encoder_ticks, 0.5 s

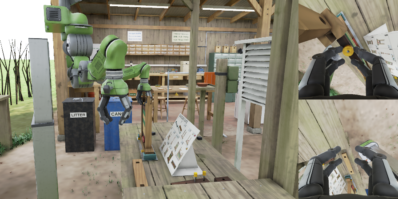R joints 83 8 85 21 117 153 -115, 140 -676 1137, 1 0 -100, -85 53 -1, 34, tips 19 -25 147, 18 25 147, -18 24 146, -18 -25 147. L joints -11 5 64 38 129 136 -90, 560 101 1029, 0 0 -100, 65 -76 0, 24, tips 19 19 146, 18 -20 147, -18 -16 146, -18 15 146. Torso joints 832. Base. Camera -75 -1495 1364, 38 91 -18, 92 -39 1
2998,2137,3020,2289,3377,3784,739,34,19,-25,147,18,25,147,-18,24,146,-18,-25,147,1920,2105,2780,2480,3512,3600,1026,24,19,19,146,18,-20,147,-18,-16,146,-18,15,146,832,0,0,2048

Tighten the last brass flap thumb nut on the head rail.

2998,2135,3022,2289,3376,3784,739,34,19,-25,147,18,25,147,-18,25,146,-18,-24,147,1918,2192,2629,2570,3477,3653,1615,33,19,25,146,18,-25,147,-18,-20,145,-18,19,145,832,0,0,2048
